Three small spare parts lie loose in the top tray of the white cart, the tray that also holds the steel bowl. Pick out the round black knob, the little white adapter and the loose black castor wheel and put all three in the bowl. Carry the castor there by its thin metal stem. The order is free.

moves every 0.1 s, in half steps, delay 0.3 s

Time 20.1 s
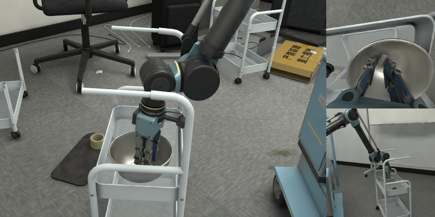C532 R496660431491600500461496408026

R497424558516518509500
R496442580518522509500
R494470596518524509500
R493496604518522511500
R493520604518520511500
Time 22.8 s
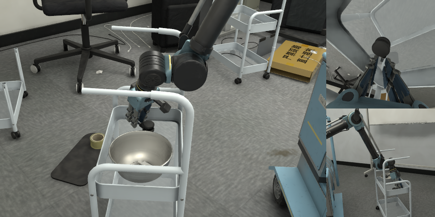C532 R486664485479591536428511432021

hold
hold
hold
hold
R500478498
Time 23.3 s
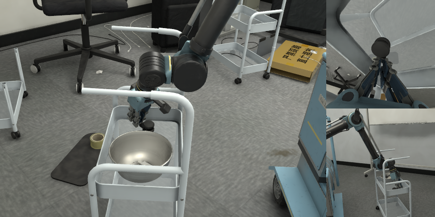C532 R486665485479591536428511432006

R500456492500498500500
R501434470496492502500
R502422448494484502500
R505418428494478504500
R504422418494474506500
R502430410492472508500
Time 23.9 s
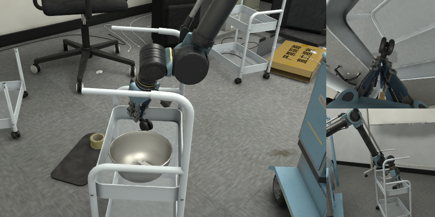C532 R486656482478591534430509430006

R502442404492472508500
R501462396494472510500
R499484388496472510500
R497498384495474512500
R499504388495474512500
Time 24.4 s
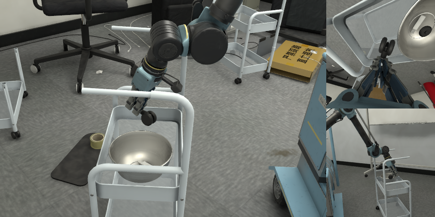C532 R487637460467592522447502415006

R500506404496476510500
R500504424498482508500
R498502456498490504500
hold
hold
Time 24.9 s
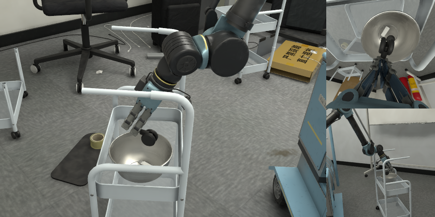C532 R487635431454588510469495405006

hold
hold
hold
R500526504
R500554508498502502500
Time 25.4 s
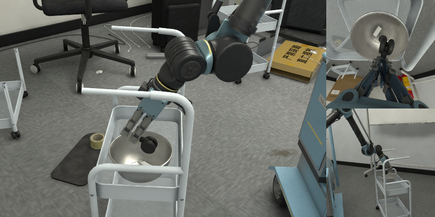C532 R487635426452587507474493404006

R500570504
R500572496502502500500
R500560492
R500544494
R500528498
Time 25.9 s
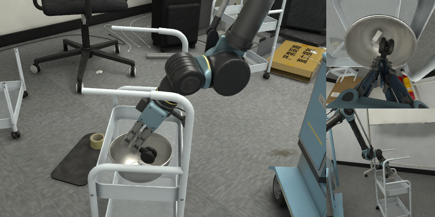C532 R487647427451587507473492404006

R500518500500502498511
R500510500
R500504498500500500500
hold
hold
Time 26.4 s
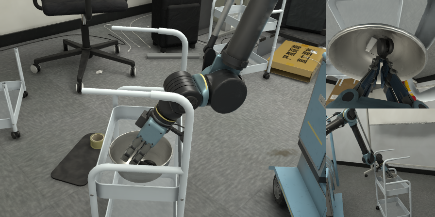C532 R487657426452587508472493404016

hold
R500480500
R504460502
R520444511496500494500
R535434516493498488540
R548428506495498486540
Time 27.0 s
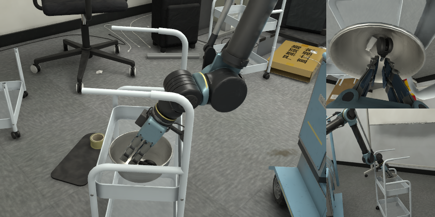C532 R487654426452587508472493404017

R555428489501500486540
R551436482503502486540
R541450486501500488540
R522474493500500494540
R506492496500500498525
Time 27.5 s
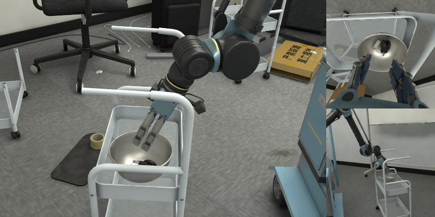C532 R498636427461592506471494404065

hold
hold
hold
hold
hold
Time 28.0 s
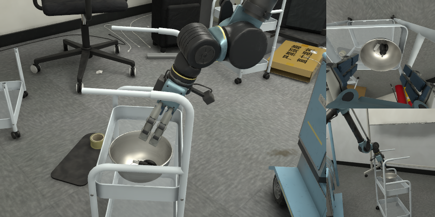C532 R502631426465594506471495404120

hold
hold
hold
hold
hold
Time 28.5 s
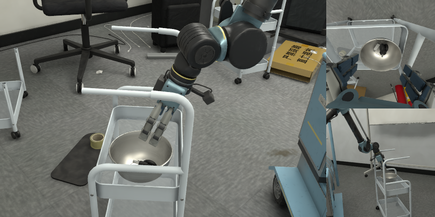C532 R502631426465594506471495404120

hold
hold
hold
hold
hold
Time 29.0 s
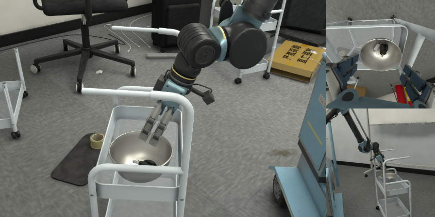C532 R502631426465594506471495404120

done
